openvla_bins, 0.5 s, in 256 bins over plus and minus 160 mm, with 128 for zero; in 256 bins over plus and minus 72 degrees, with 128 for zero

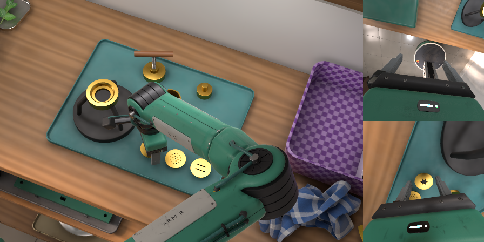R -74 63 1456, -3 48 87, -31 -84 45, 65. L -521 -87 1170, -1 49 87, 95 29 -15, 110. Camera 2095, 2 -48 -88

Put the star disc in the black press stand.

128 128 128 129 128 129 94 128 128 128 128 128 128 255
